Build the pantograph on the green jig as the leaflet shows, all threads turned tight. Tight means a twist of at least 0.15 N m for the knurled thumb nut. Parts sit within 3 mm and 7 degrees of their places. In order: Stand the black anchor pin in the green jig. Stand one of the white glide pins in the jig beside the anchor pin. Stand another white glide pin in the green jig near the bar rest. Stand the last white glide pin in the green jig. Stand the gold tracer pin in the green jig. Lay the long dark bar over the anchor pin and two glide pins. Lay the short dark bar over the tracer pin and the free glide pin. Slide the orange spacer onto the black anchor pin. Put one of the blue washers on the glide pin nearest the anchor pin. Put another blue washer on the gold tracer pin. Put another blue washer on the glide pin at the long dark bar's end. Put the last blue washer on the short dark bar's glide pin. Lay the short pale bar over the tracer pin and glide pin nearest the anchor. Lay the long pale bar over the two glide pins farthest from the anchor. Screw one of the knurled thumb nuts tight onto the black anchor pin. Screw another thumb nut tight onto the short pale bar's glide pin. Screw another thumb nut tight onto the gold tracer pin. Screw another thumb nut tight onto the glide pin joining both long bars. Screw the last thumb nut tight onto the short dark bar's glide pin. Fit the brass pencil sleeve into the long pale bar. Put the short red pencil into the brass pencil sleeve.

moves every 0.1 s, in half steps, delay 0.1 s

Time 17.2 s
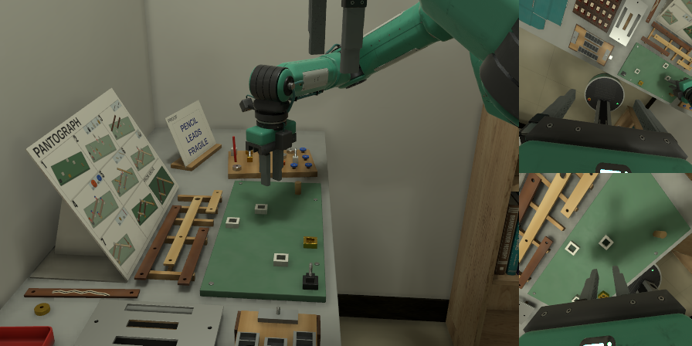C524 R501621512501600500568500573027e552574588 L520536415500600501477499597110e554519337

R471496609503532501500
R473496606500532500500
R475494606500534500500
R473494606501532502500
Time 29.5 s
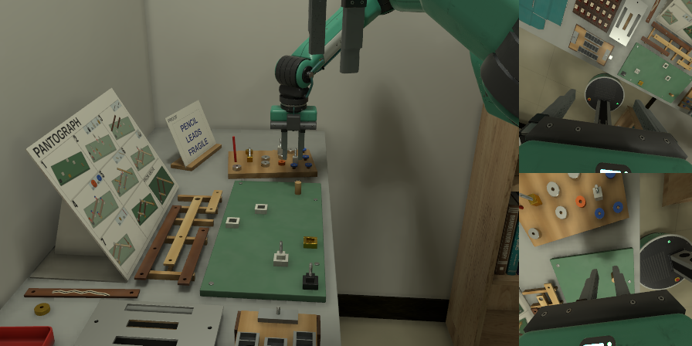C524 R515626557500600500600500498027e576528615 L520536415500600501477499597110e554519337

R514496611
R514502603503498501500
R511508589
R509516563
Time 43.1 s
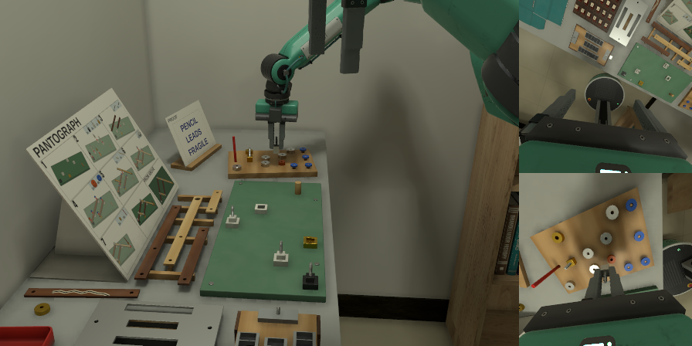C524 R504631581500600500599500489015e576528615 L520536415500600501477499597110e554519337

R487494386
R486494384498498501500
R484492385
R485492387500496500500
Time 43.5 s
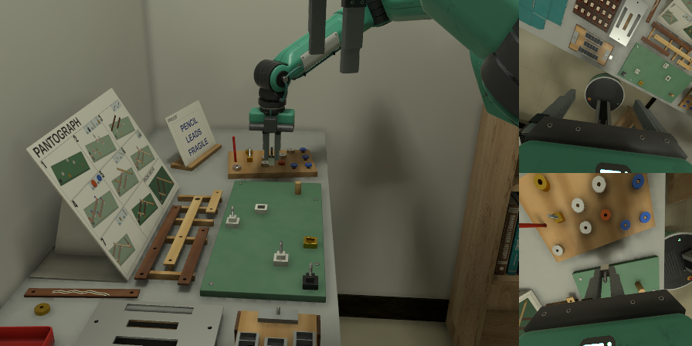C524 R501630558500600500600500491015e570545611 L520536415500600500477499597110e554519337

R486494389
R487496388
R487496386500498500500
R488500396
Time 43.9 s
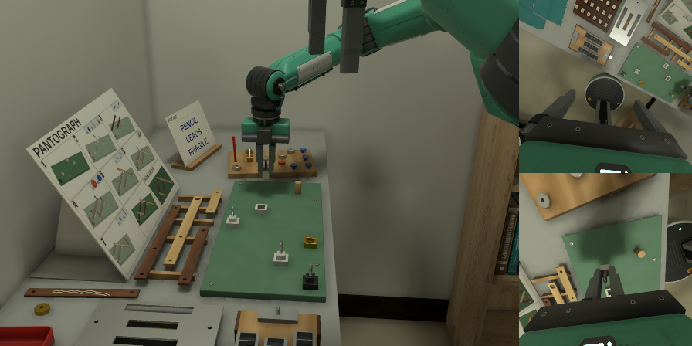C524 R498629534500600500600500492015e560563600 L520536415500600500477499597110e554519337

R488506409500498500500
R493514435
R499522465500498500500
R501522489
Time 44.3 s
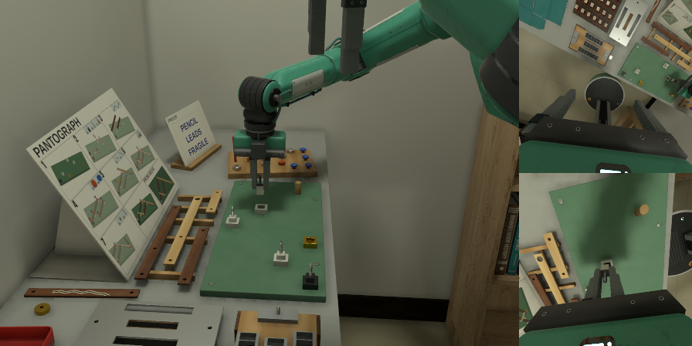C524 R495631518500600501600500494015e554572591 L520536415500600501477499597110e554519337

R502514499
hold
hold
hold
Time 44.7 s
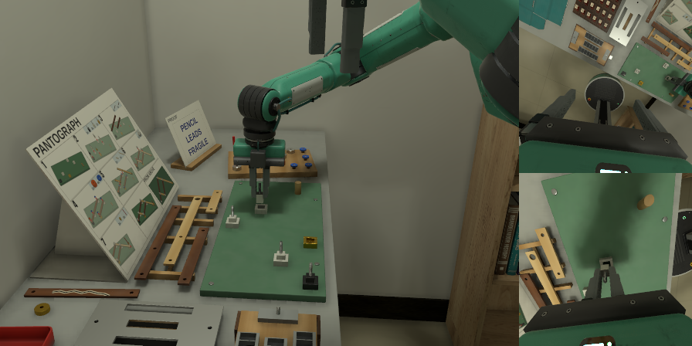C524 R495633517500600500600500494015e554573590 L520536415500600501477499597110e554519337

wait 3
R504500499
R504502499
R506504498
R506504498
R506506498
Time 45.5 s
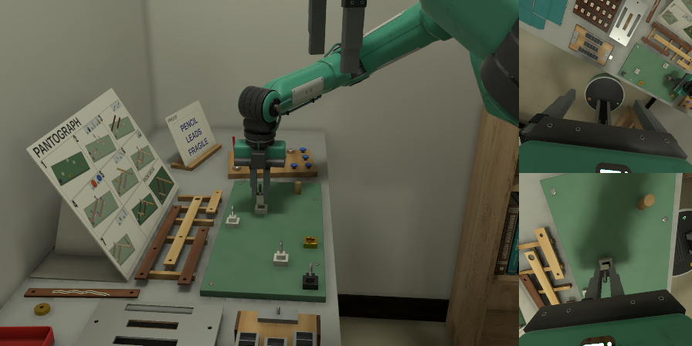C524 R496634517500600500600500494015e554573590 L520536415500600501477499597110e554519337

R504506499
R502508499
R502508499
R502508499
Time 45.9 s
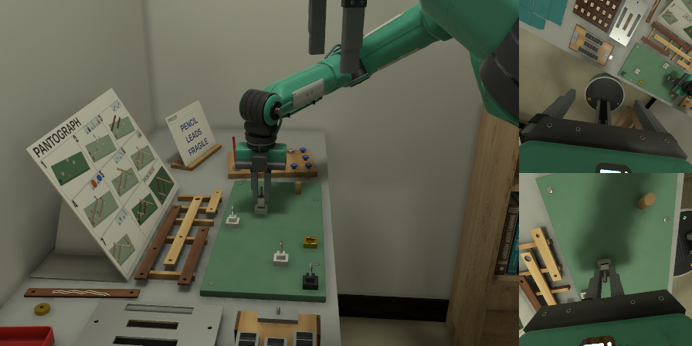C524 R496636517500600500600500494015e555574590 L520536415500600501477499597110e554519337

R502506499
R502508499
R502508499
R502508499
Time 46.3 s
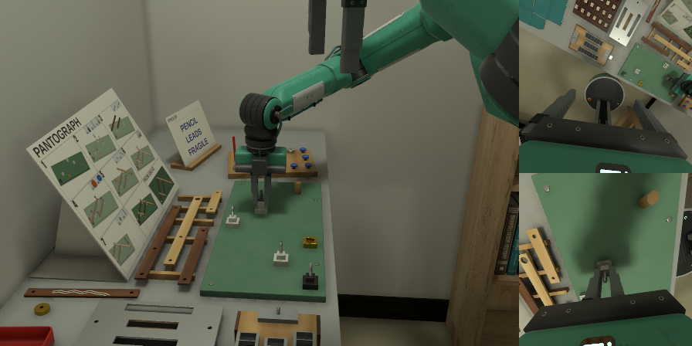C524 R496638517500600500600500494015e555574590 L520536415500600501477499597110e554519337

R502506499
R502504499
hold
R502502499
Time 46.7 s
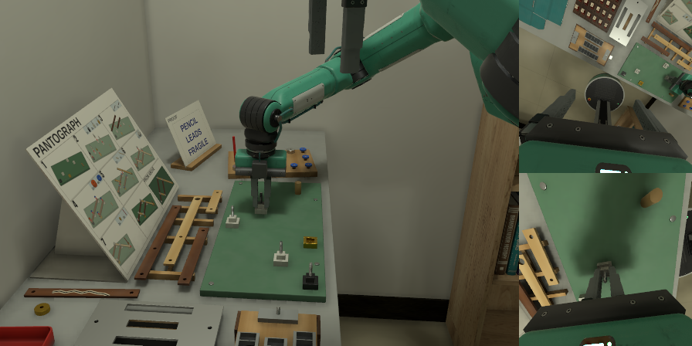C524 R496640517500600500600500494015e555575590 L520536415500600501477499597110e554519337

hold
hold
R502502499500500500512
hold
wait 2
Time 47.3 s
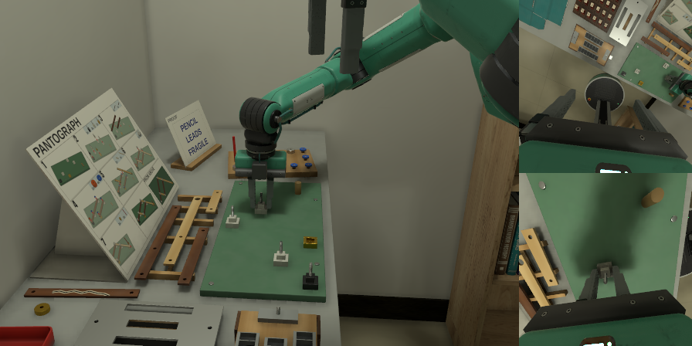C524 R496640517500600500600500494027e555575589 L520536415500600501477499597110e554519337

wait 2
R502484499
R503464501
R499444517500498500500
R495432546
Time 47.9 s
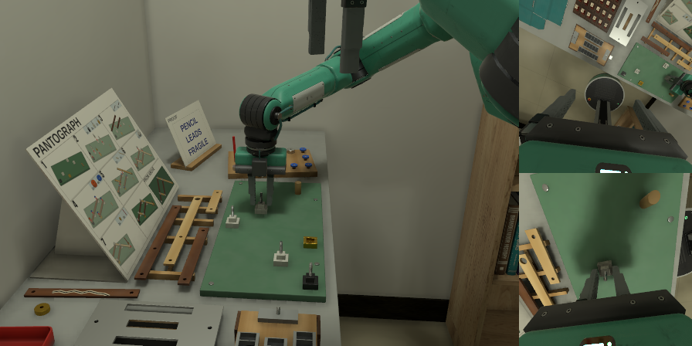C524 R496637517500600500600500494027e555574590 L520536415500600501477499597110e554519337

R492438575500496500500
R491456598500496500500
R490478609500496500500
R487490612500496500500
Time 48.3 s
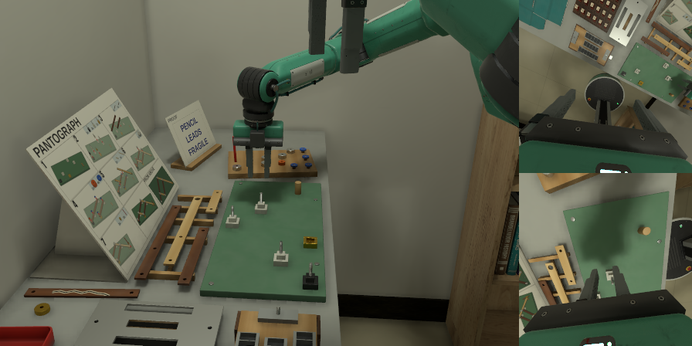C524 R494626531500600500600500497027e559562599 L520536415500600501477499597110e554519337

R487494612500494500500
R488496614500494500500
R488496614502494499500
R489496611
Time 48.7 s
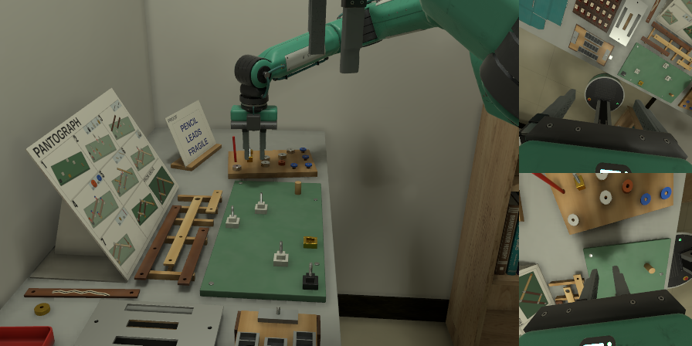C524 R491625555500600499600500500027e566549608 L520536415500600501477499597110e554519337

R489498611501496502500
R489500611501494502500
R490504603500494500500
R492508589502496499500
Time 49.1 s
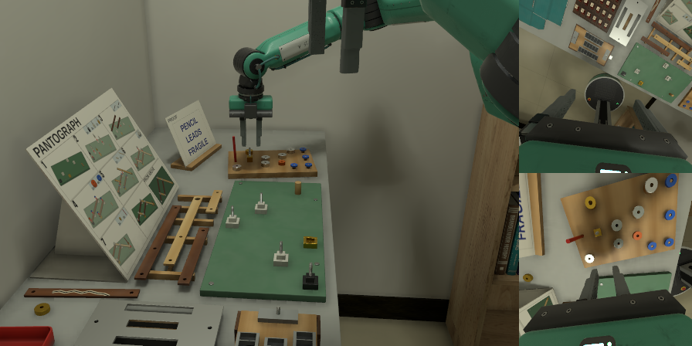C524 R487625582500600500600500505027e571539612 L520536415500600501477499597110e554519337

R494516563
R498524532
R501522510
R503512501
